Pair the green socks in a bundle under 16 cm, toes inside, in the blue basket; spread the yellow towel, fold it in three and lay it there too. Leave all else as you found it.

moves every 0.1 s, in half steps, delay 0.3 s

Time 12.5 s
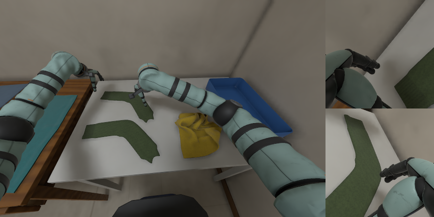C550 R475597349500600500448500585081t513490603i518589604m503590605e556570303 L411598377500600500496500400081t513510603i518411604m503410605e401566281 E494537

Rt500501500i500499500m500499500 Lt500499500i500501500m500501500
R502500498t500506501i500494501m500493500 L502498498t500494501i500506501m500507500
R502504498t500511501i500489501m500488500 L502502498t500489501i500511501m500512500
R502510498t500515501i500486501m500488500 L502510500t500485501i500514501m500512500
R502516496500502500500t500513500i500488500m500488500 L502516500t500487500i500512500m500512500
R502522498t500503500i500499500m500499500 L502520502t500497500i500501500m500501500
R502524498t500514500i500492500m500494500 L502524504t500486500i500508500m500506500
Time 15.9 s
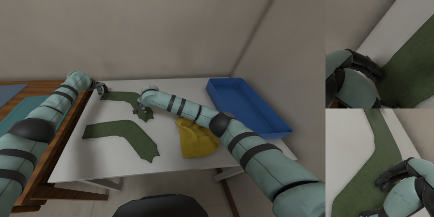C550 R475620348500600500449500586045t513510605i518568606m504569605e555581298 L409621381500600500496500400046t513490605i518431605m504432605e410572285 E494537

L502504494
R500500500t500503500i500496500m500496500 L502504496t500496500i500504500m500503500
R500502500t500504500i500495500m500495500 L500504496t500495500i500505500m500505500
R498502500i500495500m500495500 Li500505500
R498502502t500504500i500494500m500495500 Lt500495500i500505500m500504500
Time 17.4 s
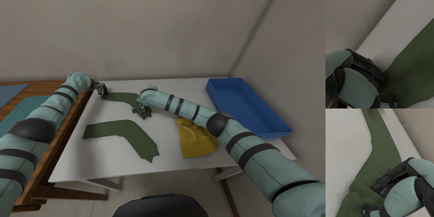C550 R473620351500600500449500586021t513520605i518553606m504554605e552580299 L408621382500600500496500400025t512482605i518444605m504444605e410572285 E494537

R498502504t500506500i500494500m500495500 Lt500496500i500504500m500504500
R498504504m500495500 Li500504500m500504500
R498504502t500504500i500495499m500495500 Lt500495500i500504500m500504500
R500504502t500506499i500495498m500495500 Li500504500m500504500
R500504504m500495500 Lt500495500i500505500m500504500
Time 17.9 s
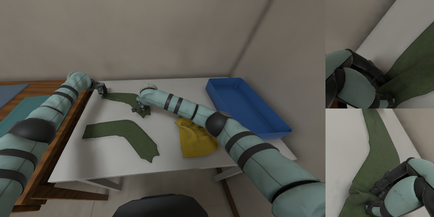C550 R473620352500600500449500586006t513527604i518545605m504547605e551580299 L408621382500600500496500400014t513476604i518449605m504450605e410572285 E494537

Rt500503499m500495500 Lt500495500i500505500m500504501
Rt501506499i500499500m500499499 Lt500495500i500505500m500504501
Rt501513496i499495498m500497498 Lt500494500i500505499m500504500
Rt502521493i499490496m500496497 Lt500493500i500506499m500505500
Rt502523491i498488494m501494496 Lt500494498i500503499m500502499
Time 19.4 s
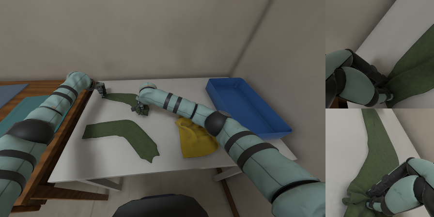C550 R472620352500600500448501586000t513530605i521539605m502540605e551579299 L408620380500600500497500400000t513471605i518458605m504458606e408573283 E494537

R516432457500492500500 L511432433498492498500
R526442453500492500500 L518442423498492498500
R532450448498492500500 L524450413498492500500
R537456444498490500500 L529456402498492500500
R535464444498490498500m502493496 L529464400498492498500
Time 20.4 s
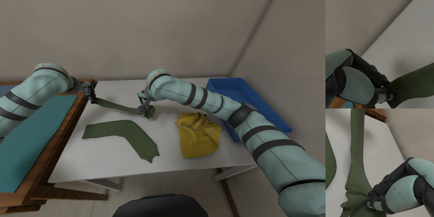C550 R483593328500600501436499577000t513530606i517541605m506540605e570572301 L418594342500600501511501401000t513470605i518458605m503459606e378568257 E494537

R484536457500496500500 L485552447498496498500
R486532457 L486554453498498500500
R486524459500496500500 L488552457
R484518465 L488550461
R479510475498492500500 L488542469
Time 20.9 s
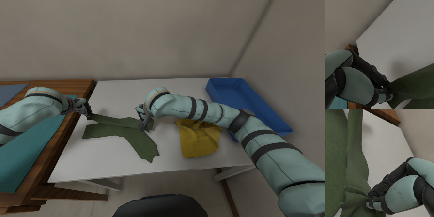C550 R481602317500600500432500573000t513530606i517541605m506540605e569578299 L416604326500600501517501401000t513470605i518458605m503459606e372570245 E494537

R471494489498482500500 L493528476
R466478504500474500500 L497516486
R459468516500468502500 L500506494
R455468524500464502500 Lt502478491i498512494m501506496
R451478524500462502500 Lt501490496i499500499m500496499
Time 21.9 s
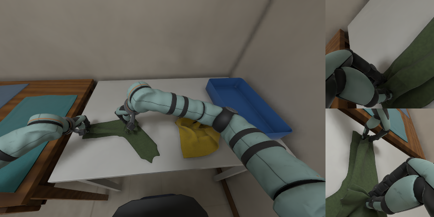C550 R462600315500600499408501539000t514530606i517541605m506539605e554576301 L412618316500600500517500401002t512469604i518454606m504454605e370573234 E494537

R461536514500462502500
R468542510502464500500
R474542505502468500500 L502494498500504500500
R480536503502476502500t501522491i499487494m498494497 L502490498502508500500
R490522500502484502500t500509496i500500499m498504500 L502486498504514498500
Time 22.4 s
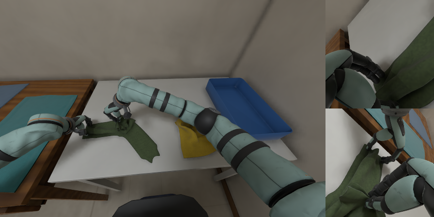C550 R448606321500600499400500503000t514529606i517541605m506539605e539575298 L412618316500600500517500401041t512487604i518434605m504434605e370573234 E494537

R496508498502492500500t499490499i501518501m499519501 L502482498504522498500
R500498498t499481499i500526500m499528500 L502478498504526498500
R504490498t499477500i500525499m499526500 L502480496502526498500
R508482498t499486499i500515499m499515499 L500482498504528498500
R510470496t500494500i500505500 L500486498504530496500
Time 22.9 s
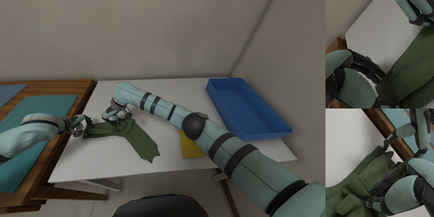C550 R443615322500600500402500483009t514528605i518549606m505549606e529576294 L412615316501600502503502400041t512487604i518434606m504434605e368569231 E494537

R516456493500502500500t500499500i500501500m500501500 L502490498504532496500
R522450491500506500500 L500492498504534498500
R529458485500514500500 L500494496504534498500
R533472478498522500500 L500496496506532496500
R535488474498530500500 L498496498506528496500
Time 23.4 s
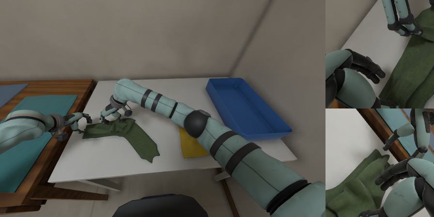C550 R445607322500600500401500484047t513510605i518569605m504569605e534574297 L412612316505600504475506403041t512487604i518434606m504434605e367563228 E494537

R537500472500536500500 L498496498504528498500
R537504472500538500500 L498498498504528498500
R537502472498538500500 L498498498504528498500
R537502472498538500500 L496496496504528498500
R537504472500538500500e532516494 L498496498504528498500
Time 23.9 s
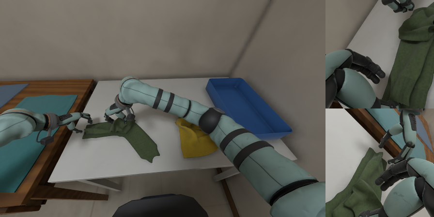C550 R454603316500600501401500511046t513510605i518569605m504569605e548577300 L412612316510599507448511415041t512487604i518434606m504434605e367564227 E494537

R537504472500538500500 L498498498504528498500
R537504472498536500500 L498498498504528498500
R537504472498536498500 L498496498504528498500
R537504470500536498500 L498496498504530498500
R537508472500534500500 L498500496504530498500
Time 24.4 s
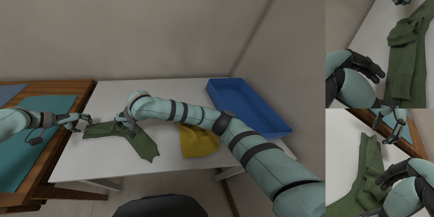C550 R463605310499600501410499543046t513510605i518569605m504569605e556580299 L411612316514599507430515431041t512487604i518434606m504434605e368568228 E494537

R535514472500528500500 L500504498504530498500
R535522474500518498500 L500508498504532498500
R533530476498510498500 L500512498504534498500
R531536478 L500516500504532498500
R527532481500502500500 L502514500504528498500
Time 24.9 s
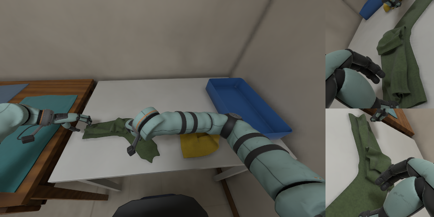C550 R473608303499600501428499569046t513510605i518569605m504569605e562582298 L410613316518598507413519454041t512487604i518434606m504434605e370574233 E494537

R519524485 L502510498502522498500
R512514489 L502504498502514500500
L502500498
hold
R502498498
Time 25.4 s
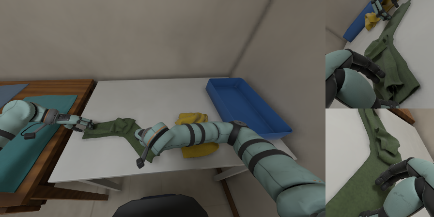C550 R481617298500600500432500573046t513510605i518569605m504569605e569589294 L410617316523597504404523482041t512487604i518434606m504434605e374578240 E494537

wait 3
L502494496
L502492496
R502496498
hold
hold
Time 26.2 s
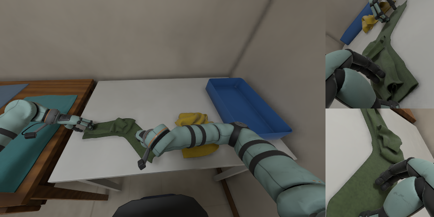C550 R481618298500600500432500573046t513510605i518569605m504569605e570589294 L410617316523597504404523483041t512487604i518434606m504434605e374578240 E494537

R502498498 L502498498
R502500498 L504500498
R502502496 L504504498
R502502496 L504504498
R502502496 L504504498
R502502496 L502504498
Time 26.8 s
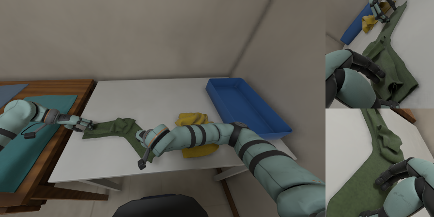C550 R481618298500600500432500573046t513510605i518569605m504569605e570589294 L410618316523597504404523483041t512487604i518434606m504434605e374579240 E494537

R500502496 L502504498
L504502498
R502500498 L504504498
hold
R502500500 L502502500
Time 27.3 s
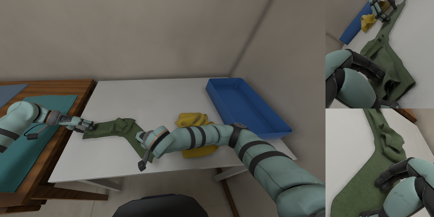C550 R481619297500600500432500573046t513510605i518569605m504569605e569590293 L410619316522597504404523483041t512487604i518434606m504434605e374580241 E494537

R502500500 Lt501499500
R502500500
R500500500 L504502498
Rt500504500i500496500m500496500 Lt500496500i500504500m500504500
R500500502t500505500i500495500m500495500 L506502498t500495500i500506500m500505500
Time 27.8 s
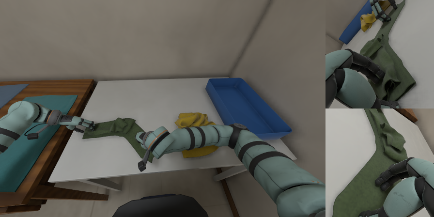C550 R481620297500600500432500573046t513510605i518569605m504569605e570590293 L410619316522597504404522483041t513487604i518434606m504434605e374580241 E494537

R498500502i500495500 L508502498m500505500
R498500502t500505500i500495500m500495500 L508502500t500496500i500506500m500505500
R498500502i500495500m500495500 L506502500t500496500i500506500m500505500
R498502502t500505500i500495500m500495500 L506502500i500506500m500505500
R498502502t500505500i500495500m500495500 L508502500t500496500i500506500m500505500
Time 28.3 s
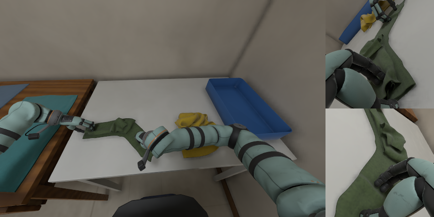C550 R480620298500600500432500573039t513513605i518564605m504564605e569590293 L411620316522597504404523483032t513484604i518439606m504439605e374580241 E494537

R498502504t500505500i500495500m500495500 L508502500t500496500i500506500m500505500
R498502504t500505500i500495500m500495500 L508502498i500506500m500505500
R498502502t500506500i500495500m500495500 L508502498t500496501i500507500m500505500
R498502502t500506499i500495500m500495500 L508502500i500507500m500505500
R498502502t500506499i500495500m500495500 L508502500t500496500i500507499m500505500
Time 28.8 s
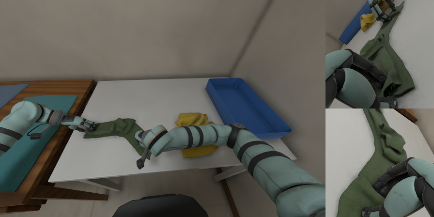C550 R479620299500600500432500573027t513517605i518557605m504557605e568590294 L412620317522597504404523483020t513479604i518448606m504446605e375580242 E494537

R498502502t500506500i500495500m500495500 L508502500t500494500i500508499m500505500
R498502502i500495500m500495500 L508504500t500494500i500507498m500505500
R498502502t500504500i500495500m500495500 L508502500t500494500m500506500
R498502502t500506500i500495500m499495500 Lt500494500i500505499m500506500
R498504502t500506500i500495500m499495500 L506504500t500493500m500506500
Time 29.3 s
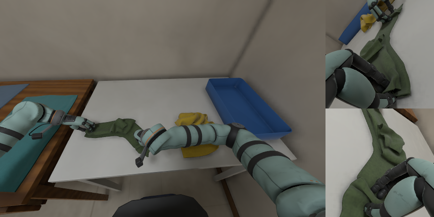C550 R479620300500600500432500573014t512524604i518551605m504551605e568590294 L413620317522597504404523483008t513475605i518456606m504453606e375581242 E494537

Rt500506500i500495500m500495500 Lt500495499i499501500m500502499
R500504500t501507500i500495499m500495500 Lt501486496i499507497m500506497
Rt501508499i500494498m500494499 Lt502478492i498512495m500508496
R502504500t501505498i500498499m500498499 Lt503475490i498514493m501510495
Rt501514496i499493498m501496498
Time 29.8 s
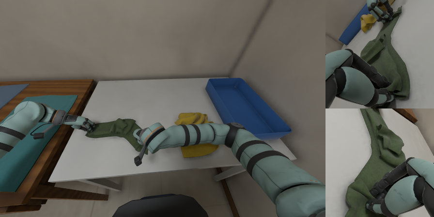C550 R478620301500600500432500573003t512529605i518544606m503544606e567590294 L414620317522597504404523483001t512472606i518459605m504459607e375581242 E494537

Rt502521492i498488495m501493496
Rt503524491i498486494m501492496 Lm502507496
L502502498
hold
R502498498t503524490
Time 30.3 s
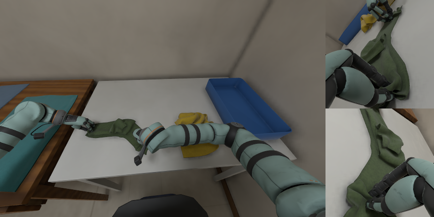C550 R478620301500600500432500573000t512530605i517541605m503543606e567590294 L414620317522597504404523483000t512471605i518459605m502461605e375581242 E494537

R500486500
R498468504500498500500t502525490m500491496
R496446508500496500500
R491436514500492500500
R481438525500484500500i497487494
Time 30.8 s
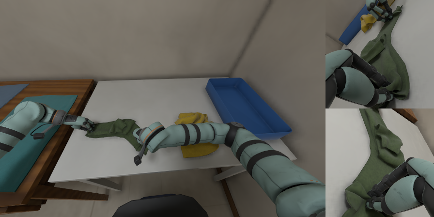C550 R477619301500600500432500573000t513530605i519540605m504542606e566589294 L414620317523597504404523483000t512471605i518459605m502461605e375581242 E494537

R472446533500476500500
R464456542500468502500
R460466542500462502500
R456480538500462500500
R451492532500462500500
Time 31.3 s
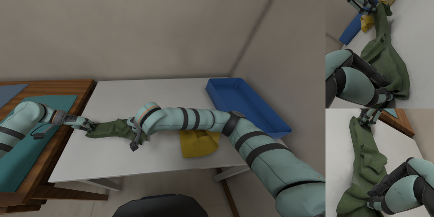C550 R472603308501600500421501561000t513530605i518540605m503540605e561578301 L414620317523597504404523483000t512471605i518459605m502461605e375581242 E494537

R447500529502462502500
R447506527502462502500
R449512522500462502500
R453520520500462502500
R459530514502462502500
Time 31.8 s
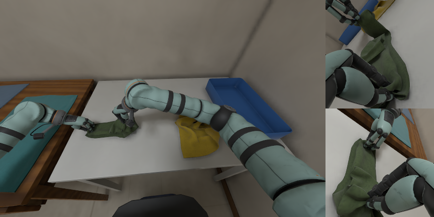C550 R458601317501600500404501529000t512531605i518540605m503540605e548574301 L414620317523597504404523483000t512471605i518459605m502461605e375581242 E494537

R466538510502464502500
R472538507502468500500
R480532503502474500500t502522492i498489495m501495497
R488518501500484502500t501508497i499501500m500506500
R496504498500492502500t501489499i500519502m500519501
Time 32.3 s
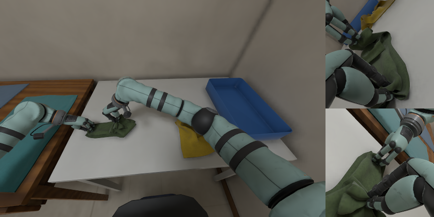C550 R446607322500600500400500496000t512531605i518540605m503540605e536575298 L414620317523597504404523483000t512471605i518459605m502461606e375581242 E494537

Rt501479499i501524501m500527500
R502492498t501476499i500526498m500523499
R506482500t500485500i500515498
R514468499t500494500m500505500 L506496500498500502500
R524450501500504500500i500501500 L516482499498500508500
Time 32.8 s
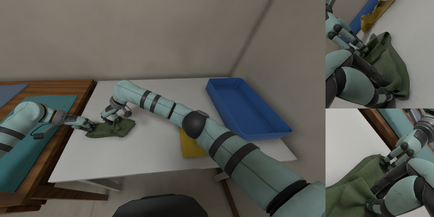C550 R443612322500600500402500482018t513524605i518554607m503556606e530575295 L414620317523597504404523483000t512471605i518459605m502461605e375581242 E494537

R534446502500512500500 L530462499499502514500
R542456502500522500500 L548440500497504522500
R550472502500530500500 L564428503495504530500
R552484501500536500500 L578434504496502532500
R550490504498538500500 L588450506498502532500
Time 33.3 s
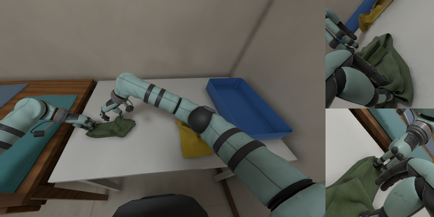C550 R449602323500600500401500489047t513510605i518569605m503569605e539572299 L419615317515599502403515484000t512471605i518459605m502461605e375575245 E494537

R548490504498538500500 L598468505498504532500
R550492502500536500500 L598490505496504534500
R552490502500536500500 L592512504496502534500
R548488500498538500500 L584528502498502532500
R544486498500536498500i502504501 L566534503497502526500
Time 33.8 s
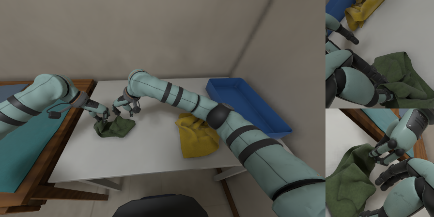C550 R460598325500600500402500521046t513510605i518568605m503569606e552572302 L438602319486599498402486486000t512471605i518459605m502461605e380566261 E494537

R546488502502536498500e534498496 L544526502499502516500t502478491i498512494m502505497
R548490502500536498500i501501500 L526512499500500504500t501490496i500500499m501496499
R550490502500538498500 L516500497500500494500t500508499i500482502m501481501
R550492502500538500500 L514492497499500488500t500517499i499477500m500478500
R548492502500538500500 L516486499501500484500t500520500i499477500m501482500
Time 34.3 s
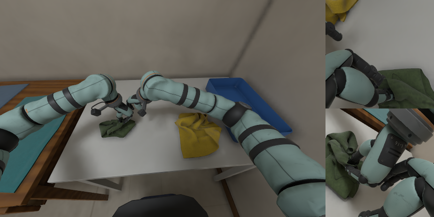C550 R474596326499600500416499554047t513510605i518569606m503569606e564572302 L456609321462592495408461489000t513471605i518459605m502461605e395566278 E494537

R548490504500538500500i499500500 L522480501503500476500t500513500i499487499m501487499
R550490504500536498500 L526470501503500472500t500505500i500495500m500493500
R550490502498536498500 L524456499503500472500e498516492
R548490502500538500500 L512442497503500476500
R548490504500538500500 L492428496501498484500
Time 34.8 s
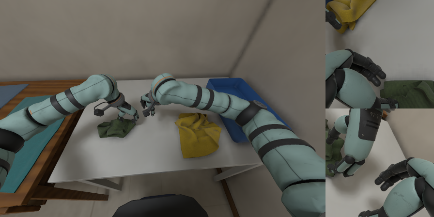C550 R487595328499600500441499581047t513510605i518569605m503569606e574569301 L462607322474596496404473489037t513486604i518435606m504438605e395568277 E494537

R548490502500536498500 L468428494500492492500
R544490502500534498500 L439444491500484496500
R536492502500528500500 L415464488502476496500
R522492499500518500500 L399482487502470496500
R510494498500510498500 L391492485500468496500
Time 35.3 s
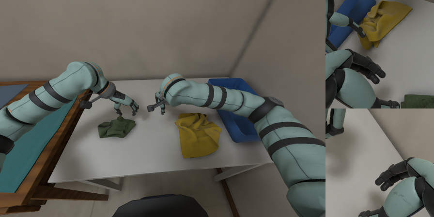C550 R501593330500600500473500596047t513510605i517569605m503569606e581563301 L462592322492600499401492486041t513488605i518434606m503434605e391565274 E494537

L391494485500468498500
R504498500 L391494485500468498500
L393494485500468496500
R502498498 L395494487502468498500e468472421
L397494487502468498500
